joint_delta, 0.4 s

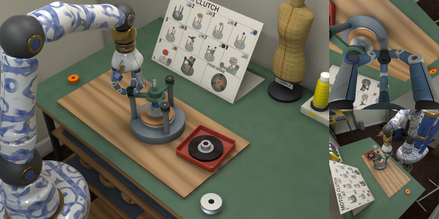R joints 2 11 9 103 -2 65 -85, 469 45 957, 1 0 -100, -5 100 0, 23, tips 0 -19 146, 17 10 146, -18 10 146. Torso joints 426. Base. Camera -227 -881 1872, 50 56 -66, 71 -70 -5

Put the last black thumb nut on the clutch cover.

R452498448503511498994485t500509496i489494495m512493494 B500500500
